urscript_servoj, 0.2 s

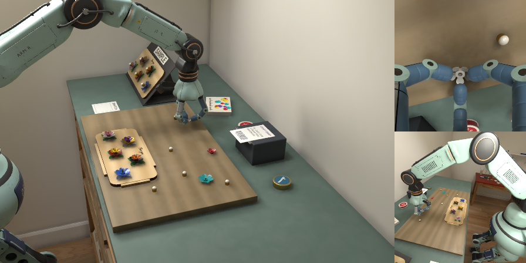R joints -7 45 70 -1 57 -34, 601 72 43, 0 0 -100, 76 66 0, 19, tips 0 -19 132, 16 10 132, -13 8 131. Torso joints 271. Base. Camera 172 -1209 761, 30 82 -49, 94 -33 1
servoj([-0.1153, 0.7830, 1.2258, -0.0156, 0.9912, -0.5921])
rq_move(220)
set_thumb([0.000, -0.019, 0.132])
set_index([0.016, 0.010, 0.132])
set_middle([-0.013, 0.008, 0.131])
set_torso([0.271])
set_base([0.000, 0.000, 0.0000])

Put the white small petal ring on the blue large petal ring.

servoj([-0.1019, 0.7001, 1.2767, -0.0129, 1.0232, -0.6159])
rq_move(247)
set_thumb([0.000, -0.015, 0.129])
set_index([0.010, 0.006, 0.128])
set_middle([-0.009, 0.006, 0.129])
